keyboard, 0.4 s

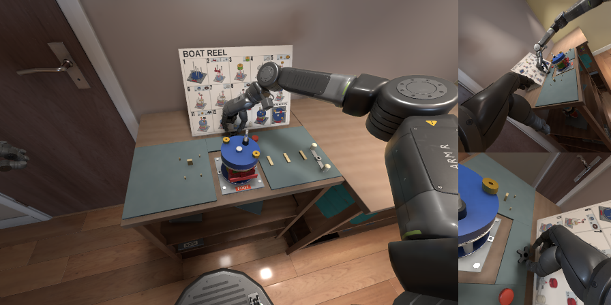R 30 412 475, -1 100 0, -100 -1 6, 18, tips 15 24 124, 15 69 126, 6 44 74, -9 40 66, -22 39 60. L -405 275 146, 40 87 31, -68 50 -53, 96, tips 15 12 123, 21 -106 124, 4 -106 125, -13 -107 122, -28 -104 102. Base. Head -13 40. Camera 461, 3 76 65, 100 -4 0

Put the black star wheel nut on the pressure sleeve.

R> a1 f2
